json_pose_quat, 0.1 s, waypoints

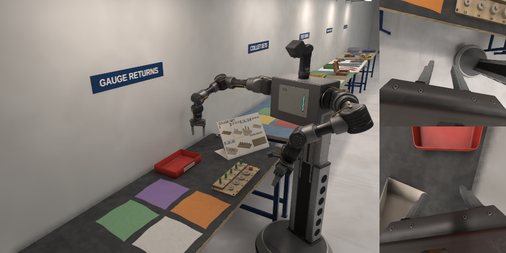R 405 -655 173, 0 1 -100, 61 -79 -1, 79. L 502 233 213, 12 -32 -94, -94 -35 0, 42. Base. Camera 1478 1082 985, -47 -81 -34, -86 51 -5
{"right": {"position": [0.405, -0.655, 0.173], "rotation": [0.005, -0.946, -0.323, -0.003], "gripper": 0.079}, "left": {"position": [0.502, 0.233, 0.213], "rotation": [0.099, 0.808, -0.563, 0.141], "gripper": 0.042}, "base": [0.000, 0.000, 0.000]}

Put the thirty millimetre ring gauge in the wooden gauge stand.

{"right": {"position": [0.384, -0.673, 0.174], "rotation": [0.005, -0.950, -0.313, -0.002]}, "left": {"rotation": [0.100, 0.806, -0.566, 0.145]}, "base": [0.000, 0.000, -0.001]}
